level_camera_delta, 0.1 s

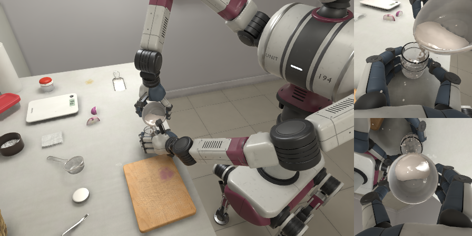R -84 591 750, 3 99 10, -94 -1 35, 89, tips 0 -54 145, 23 53 147, 0 53 147, -23 43 147. L -102 668 697, -58 41 71, 78 0 63, 51, tips 0 37 145, 23 -27 147, 0 -32 147, -23 -32 147. Camera 706, 0 64 77, 100 0 0

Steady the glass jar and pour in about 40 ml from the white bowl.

R499499499504500498485t500517500i500488500m500488500r500488499 L500500500500500500486t500483497i500510498m500508498r500510499
